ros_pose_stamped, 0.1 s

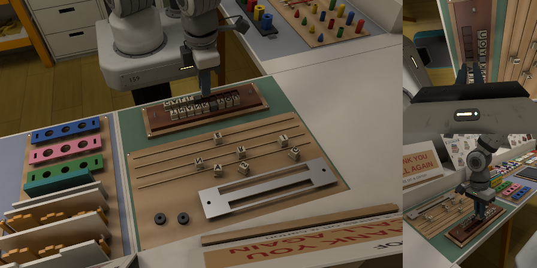R 365 118 859, 0 0 -100, 100 0 0, 14. Camera 922 -12 1349, -64 13 -75, 27 96 -6
pose: {position: {x: 0.3647, y: 0.1182, z: 0.8591}, orientation: {x: 0.707, y: 0.707, z: 0.001, w: 0.002}}
gripper: {position: 0.0137}

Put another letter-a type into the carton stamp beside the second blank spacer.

pose: {position: {x: 0.3648, y: 0.1182, z: 0.8559}, orientation: {x: 0.707, y: 0.707, z: 0.001, w: 0.002}}
gripper: {position: 0.0000}
